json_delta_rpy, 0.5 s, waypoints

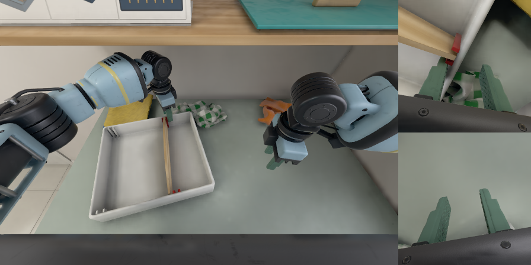R 402 -201 900, -1 0 -100, -99 17 1, 40. L 635 128 836, -1 0 -100, 89 46 -1, 41. Base. Head 0 52. Camera 197 0 1279, 61 0 -79, 0 -100 0

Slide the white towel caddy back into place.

{"right": {"position": {"x": 38.1, "y": 79.4, "z": -11.0}, "rotation": {"roll": 1.2, "pitch": -0.7, "yaw": -26.9}}, "left": {"position": {"x": -1.2, "y": -6.0, "z": -0.5}, "rotation": {"roll": 0.0, "pitch": -0.6, "yaw": -5.1}, "grip": 0.35}, "base": {"forward": -0.3, "left": 0.1, "turn_left": 0.0}}
